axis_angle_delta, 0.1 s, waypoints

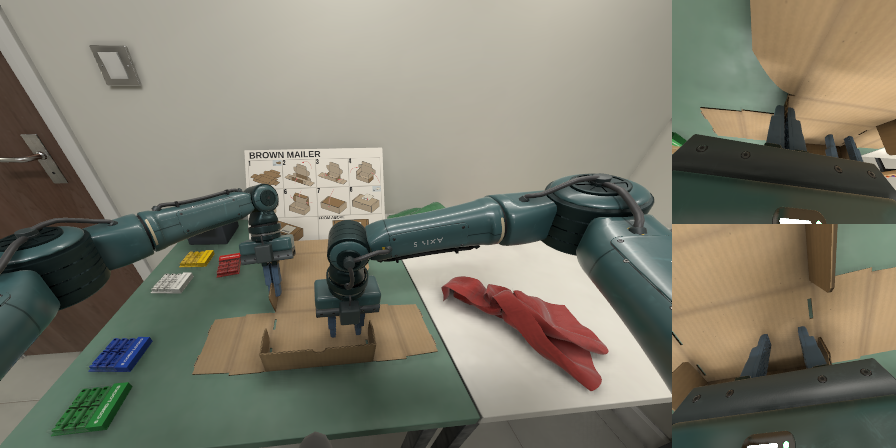R 388 -46 15, 1 0 -100, 3 -100 0, 39. L 483 105 31, -42 -9 -90, 1 -100 9, 3. Base. Camera 117 -7 427, 85 -6 -52, -8 -100 0

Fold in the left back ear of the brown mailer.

right position: 0.0 0.0 -1.2; rotation: -0.33 0.57 0.75 0.5; gripper: 4.0
left position: -0.4 0.0 0.4; rotation: 0.01 -1.00 -0.01 7.4; gripper: 0.0
base: 0.0 0.0 0.0
